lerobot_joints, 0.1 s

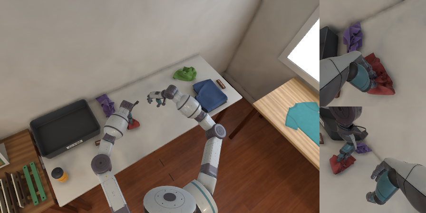R joints 116 57 -61 86 82 -73 0, 871 -382 168, 0 0 -100, 91 43 0, 50, tips 21 23 153, 29 94 155, 6 93 154. L joints 129 2 -92 55 83 -87 70, 885 -155 53, -43 -13 -89, -85 -27 45, 0, tips 20 -41 154, 32 -59 153, 6 -60 153. Torso joints 272. Base. Camera 141 183 1546, 41 -36 -84, -55 -83 8
{"right_j1.pos": 116.2, "right_j2.pos": 57.3, "right_j3.pos": -60.7, "right_j4.pos": 85.7, "right_j5.pos": 82.0, "right_j6.pos": -73.2, "right_j7.pos": 0.4, "right_grip.pos": 42, "right_thumb_x.pos": 21.5, "right_thumb_y.pos": 23.2, "right_thumb_z.pos": 153.3, "right_index_x.pos": 29.4, "right_index_y.pos": 93.5, "right_index_z.pos": 154.9, "right_middle_x.pos": 5.6, "right_middle_y.pos": 93.2, "right_middle_z.pos": 154.5, "left_j1.pos": 129.2, "left_j2.pos": 2.1, "left_j3.pos": -91.6, "left_j4.pos": 54.7, "left_j5.pos": 83.5, "left_j6.pos": -87.1, "left_j7.pos": 70.2, "left_grip.pos": 0, "left_thumb_x.pos": 19.9, "left_thumb_y.pos": -41.4, "left_thumb_z.pos": 154.0, "left_index_x.pos": 32.0, "left_index_y.pos": -58.5, "left_index_z.pos": 153.5, "left_middle_x.pos": 6.2, "left_middle_y.pos": -60.0, "left_middle_z.pos": 152.9, "t1.pos": 271.9, "forward.pos": 0.0, "left.pos": 0.0, "turn_left.pos": 0.0}

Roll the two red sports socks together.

{"right_j1.pos": 116.2, "right_j2.pos": 57.2, "right_j3.pos": -60.7, "right_j4.pos": 85.6, "right_j5.pos": 82.1, "right_j6.pos": -73.2, "right_j7.pos": 0.4, "right_grip.pos": 42, "right_thumb_x.pos": 21.7, "right_thumb_y.pos": 23.0, "right_thumb_z.pos": 153.1, "right_index_x.pos": 29.4, "right_index_y.pos": 92.9, "right_index_z.pos": 154.9, "right_middle_x.pos": 5.7, "right_middle_y.pos": 93.1, "right_middle_z.pos": 154.4, "left_j1.pos": 127.6, "left_j2.pos": -0.9, "left_j3.pos": -89.5, "left_j4.pos": 44.9, "left_j5.pos": 87.2, "left_j6.pos": -89.9, "left_j7.pos": 66.7, "left_grip.pos": 0, "left_thumb_x.pos": 24.6, "left_thumb_y.pos": -72.5, "left_thumb_z.pos": 142.2, "left_index_x.pos": 28.3, "left_index_y.pos": -44.2, "left_index_z.pos": 146.9, "left_middle_x.pos": 6.5, "left_middle_y.pos": -54.1, "left_middle_z.pos": 149.6, "t1.pos": 271.9, "forward.pos": -0.1, "left.pos": 0.0, "turn_left.pos": 0.0}
